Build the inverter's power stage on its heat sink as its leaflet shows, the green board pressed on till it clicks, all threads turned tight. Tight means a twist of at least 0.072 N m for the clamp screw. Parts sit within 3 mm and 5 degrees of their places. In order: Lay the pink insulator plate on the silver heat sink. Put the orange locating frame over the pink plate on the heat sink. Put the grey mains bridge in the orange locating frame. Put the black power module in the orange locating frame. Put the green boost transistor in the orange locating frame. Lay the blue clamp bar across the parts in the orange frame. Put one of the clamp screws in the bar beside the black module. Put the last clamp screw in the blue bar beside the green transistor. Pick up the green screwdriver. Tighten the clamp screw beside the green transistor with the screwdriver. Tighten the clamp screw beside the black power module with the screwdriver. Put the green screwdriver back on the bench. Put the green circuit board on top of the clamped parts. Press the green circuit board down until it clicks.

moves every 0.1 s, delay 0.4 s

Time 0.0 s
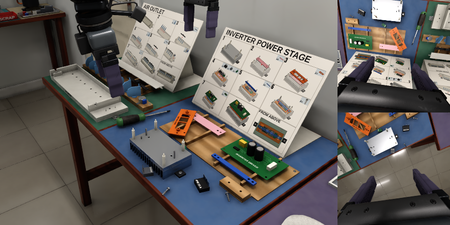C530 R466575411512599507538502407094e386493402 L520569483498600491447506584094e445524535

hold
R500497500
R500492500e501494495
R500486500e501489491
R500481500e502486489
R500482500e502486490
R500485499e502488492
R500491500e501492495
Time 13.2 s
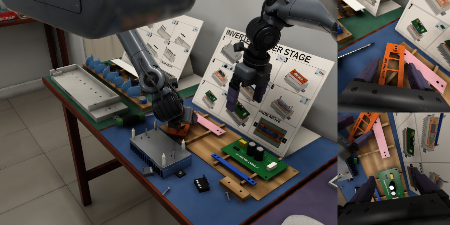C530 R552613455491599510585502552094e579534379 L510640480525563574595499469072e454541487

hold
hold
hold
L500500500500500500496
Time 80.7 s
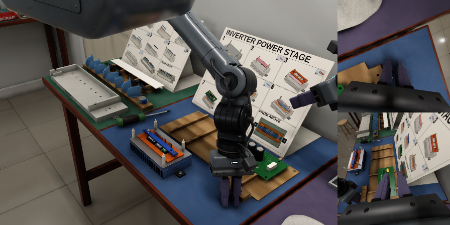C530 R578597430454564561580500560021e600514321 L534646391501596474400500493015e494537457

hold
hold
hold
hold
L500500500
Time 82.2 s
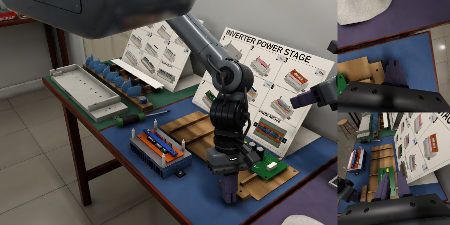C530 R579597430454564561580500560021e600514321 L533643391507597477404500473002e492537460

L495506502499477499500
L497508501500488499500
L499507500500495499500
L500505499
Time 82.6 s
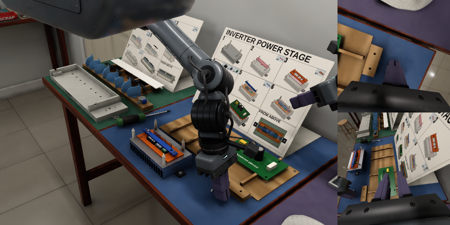C530 R578597430454564561580500560021e600514321 L529642392519597484436500423002e482545464

hold
hold
hold
L501500500500500500513
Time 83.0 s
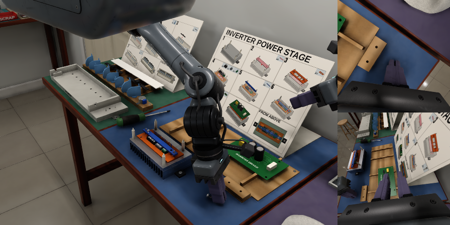C530 R579597430454564561580500560021e600514321 L528645393523597487450500413002e477549464

hold
L500500500
hold
hold
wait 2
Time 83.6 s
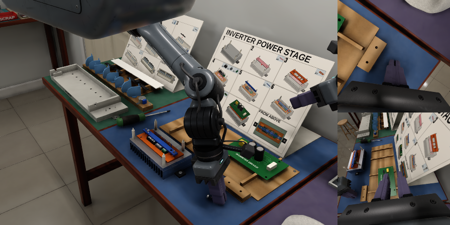C530 R579597430454564561580500560021e600514321 L528646393523597487450500413002e477549464

hold
hold
hold
L500496501499500499504
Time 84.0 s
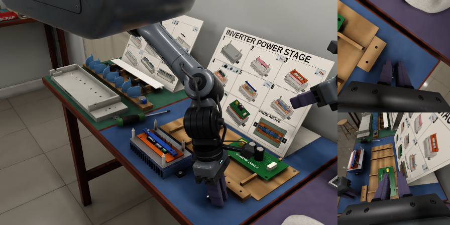C530 R579597430454564561580500560021e600514321 L528646393523597487450500413015e477549464

L499491501497500496512
L497487502494500489500
L494485503490501483517e472492534
L491486504487501480500e457498533
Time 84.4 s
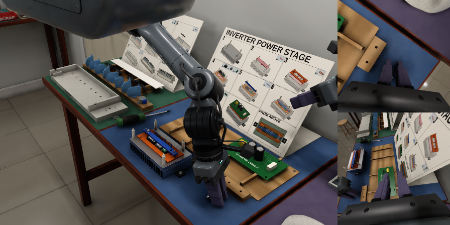C530 R579597430454564561580500560021e600514321 L528645393523596487450500413015e477549464

L491487505486501478500e445507524
L492490504488501478500e448510513
L493495504490500480500
L496500504492500486500
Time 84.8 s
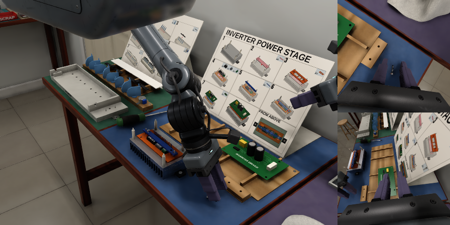C530 R579597430454564561580500560021e600514321 L527640394540588476449499414032e470547473

L498504502496500492500
L500504500
hold
L500500500
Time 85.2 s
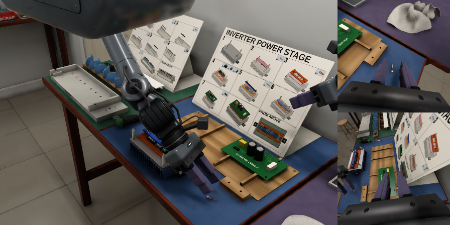C530 R578597430454564561580500560021e600514321 L523636395563568462449500414032e450550480

hold
L500500500
L500502499500499500500
L500505499500497500500
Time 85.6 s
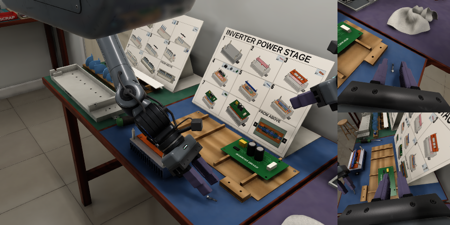C530 R579597430454564561580500560021e600514321 L523638396566564461449500414032e447551480

L499509499500496500500
L499513500500497500500
L499513500500498500500
L500509500
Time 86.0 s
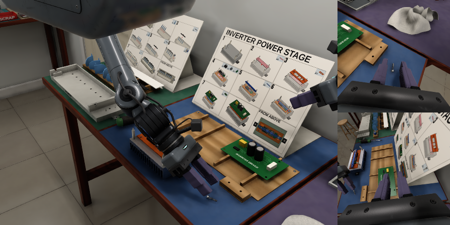C530 R579597430454564561580500560021e600514321 L523638396566564462450500414032e447551479

L500505500
hold
hold
L500500500500500500468
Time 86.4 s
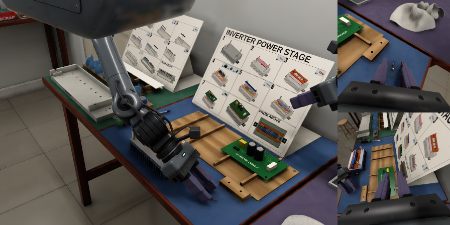C530 R579597430454564561580500560021e600514321 L523643396568564464453500412032e446554476

hold
hold
hold
hold
hold
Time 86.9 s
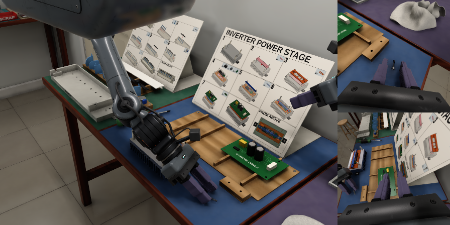C530 R579597430454564561580500560021e600514321 L523644396568564464453500412032e446555475

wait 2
L500493500
L500485500
L500476501499498501500
L498470502496496503500
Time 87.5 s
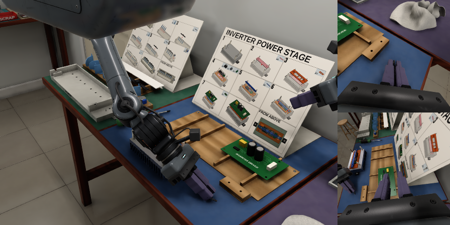C530 R579597430454564561580500560021e600514321 L523644396568564464453500412008e446555475

L496473504490489506500
L494481508485480510500
L491490510479471514500e476502501
L490496512474464516500
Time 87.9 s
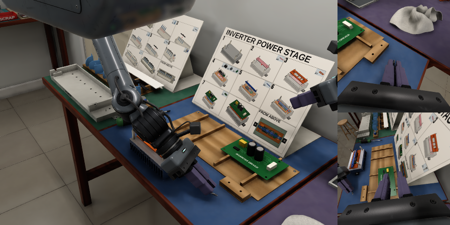C530 R579597430454564561580500560021e600514321 L523640396568564464454500411008e445553478

L489499513472462516500
L488499513472461515500
L488499514473460514500
L488499514473459513500
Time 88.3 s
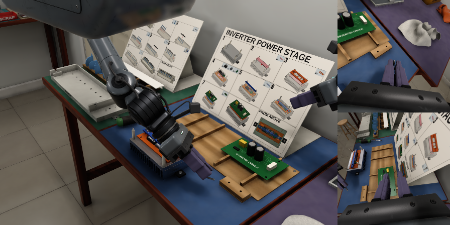C530 R579597430454564561580500560021e600514321 L520629399567567470484474405008e437551481

L488500514473458511500e475504488
L488499514473457510500
L489499514474457508500
L489499513475457507500
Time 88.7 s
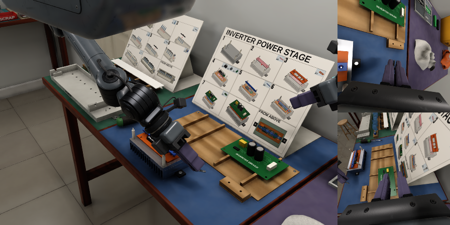C530 R579597430454564561580500560021e600514321 L516628404566572479538444427008e424554477

L488499513475457506500
L488499514475456504500
L488499514476456503500e482503483
L488499514477456502500e484503483
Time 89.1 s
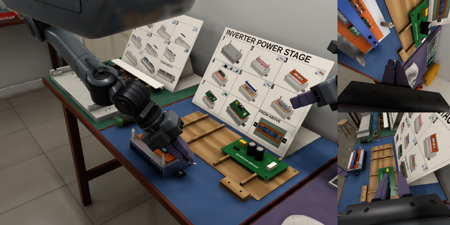C530 R579597430454564561580500560021e600514321 L510628411563577492577437502008e412556472

L489498514477455500500e483503480
L488499513478455498500e484503478
L488499513479457497500
L490499512481460497500
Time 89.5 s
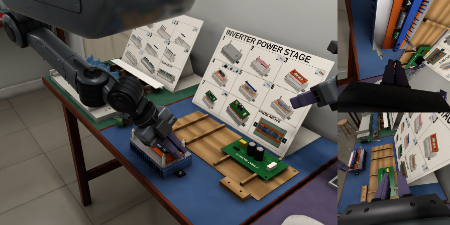C530 R578597430454564561580500560021e600514321 L504628417559581503556457570008e402557464

L492499510487469498500
L495499506492480498500
L498500503496490499500
hold
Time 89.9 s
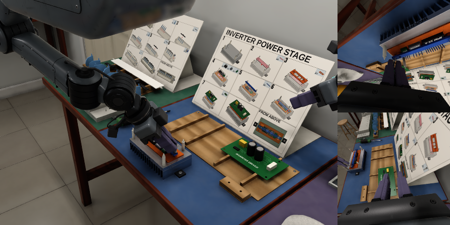C530 R579597429454564561580500560021e600514321 L499627423555583513496487599008e395558455

hold
hold
L500501499501501501500
L500502499501501502500
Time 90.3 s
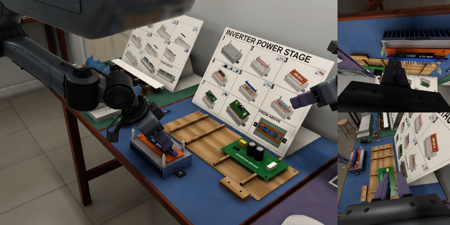C530 R579597430454564561580500560021e600514321 L497627426552584519463502593008e392559449

L500505499
L500508500501500501500
L499509501
L499511500500500502500
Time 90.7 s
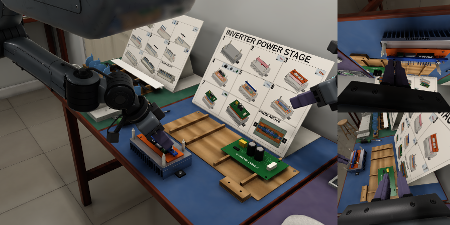C530 R579597430454564561580500560021e600514321 L497627426551584519463501593008e393559449

L499512500
hold
hold
hold
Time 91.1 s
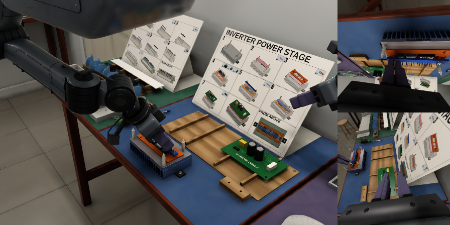C530 R578597430454564561580500560021e600514321 L497628426551583520463500593008e393560448

L497507500
L497503500
L498500500
L499496500
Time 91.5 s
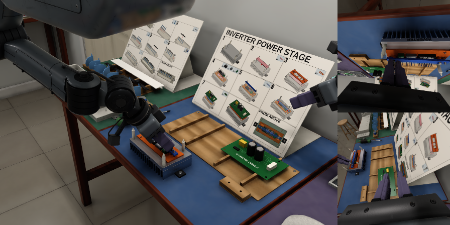C530 R578597430454564561580500560021e599514321 L497628426552583521463500593008e394560448

hold
L500498500
hold
hold
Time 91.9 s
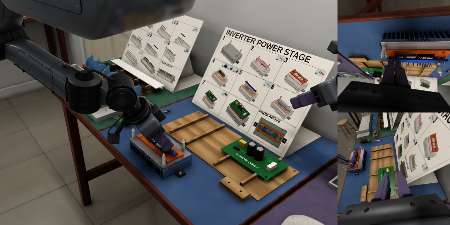C530 R579597430454564561580500560021e600514321 L497628426549585520463500593008e394560448

L500501500
L500503500
L500505500
L500507500
L500508500
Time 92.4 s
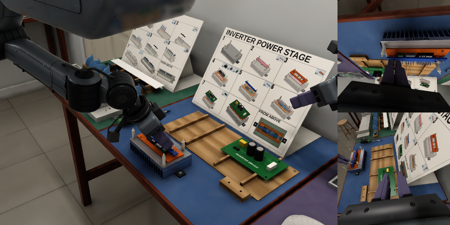C530 R579597430454564561580500560021e600514321 L497627426549585520463500593008e394560448

L500510500
L500511500
L500511500500501502500e504502503
Le504502503
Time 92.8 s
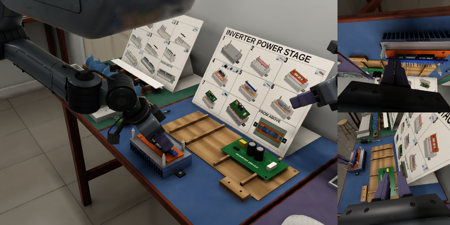C530 R578597430454564561580500560021e600514321 L497628426550584520463500593008e394560448

hold
L498510500
L498507500
L498503500
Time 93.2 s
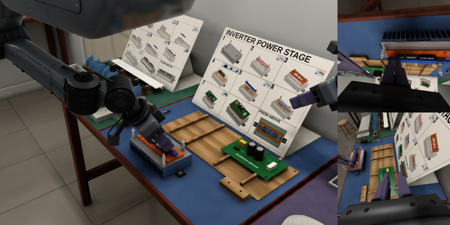C530 R578597430454564561580500560021e599514321 L497628426552583520463500593008e394560448

L499499500
L499496500
hold
hold
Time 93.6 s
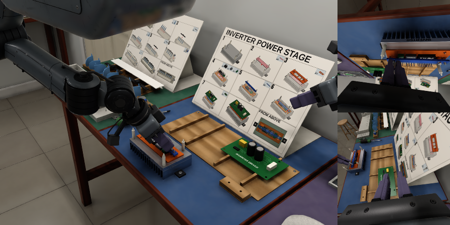C530 R579597430454564561580500560021e600514321 L497628426551583520464500593008e394560449

hold
L500500500498500501500
L500501500497500502500
L500504501497500503500
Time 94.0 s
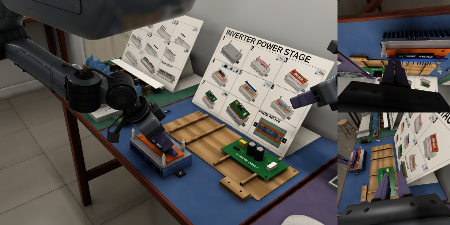C530 R579597430454564561580500560021e600514321 L497627426550585520464499593008e394560449

L500507500497500503500
L500507500
L500507499499500500500
L499506499
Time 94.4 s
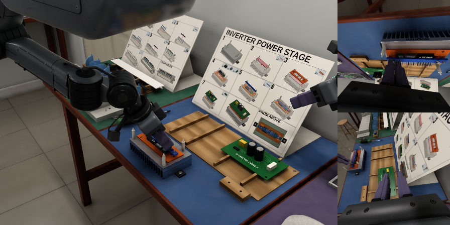C530 R579597430454564561580500560021e600514321 L497628426548586518464501593008e394560449

hold
hold
L499503499
L499501499
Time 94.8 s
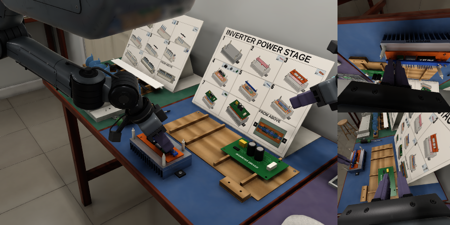C530 R578597430454564561580500560021e600514321 L497629426547587516463503593008e394559450

L499498499
L499496499
L500496500
hold
hold
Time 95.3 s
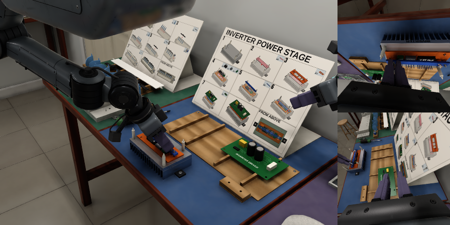C530 R579597430454564561580500560021e600514321 L497629426547587516464503593008e393559450

hold
L501501500
L501502500500500499500
L500504500
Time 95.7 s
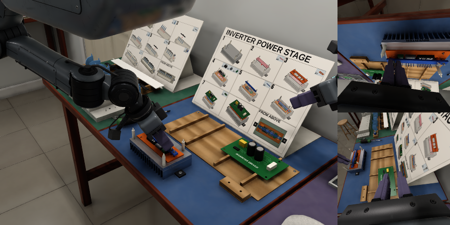C530 R579597430454564561580500560021e600514321 L497628426546587515463503593008e393559450

L499506500
L500505500
L501503500
L500502500
L500501500
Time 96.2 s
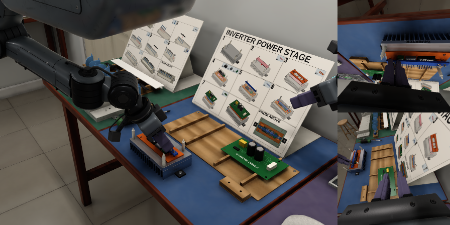C530 R579597430454564561580500560021e600514321 L497629426547587516464503593008e393559450

hold
hold
L500500500500500500510
hold
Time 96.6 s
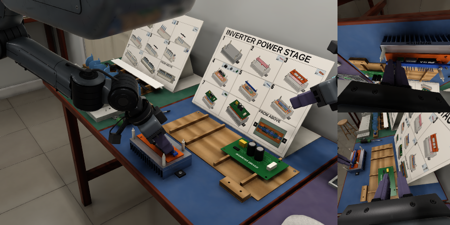C530 R579597430454564561580500560021e600514321 L497631426547587515464503593008e393559450

hold
hold
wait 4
L500494501
L499488502502502500511
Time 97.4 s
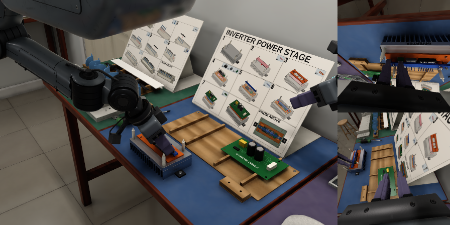C530 R579597430454564561580500560021e600514321 L497631426547587515464503593018e393559450

L495484507507509500500
L492484513512517500521e495488522
L487489521519526501500
L483494528526533502530
L481497530529537503500
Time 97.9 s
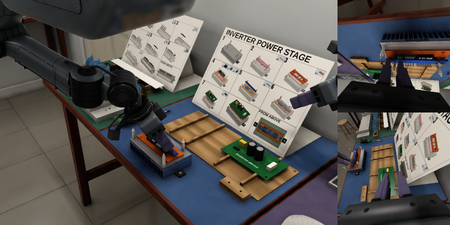C530 R579597430454564561580500560021e600514321 L496627426547587516466501594018e393559450

L480498530531538503500
L481498531533537504500
L480499531534536505500
L480499531535534506500
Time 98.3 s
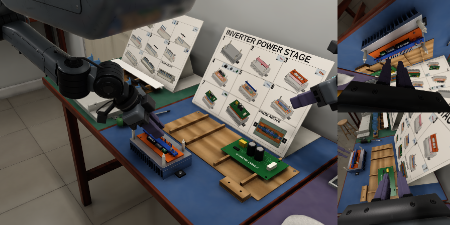C530 R579597430454564561580500560021e600514321 L490623436554581522508469595018e389552461

L480499531536533507500
L481498530537532508500
L481498531538531508500
L480498531539530509500
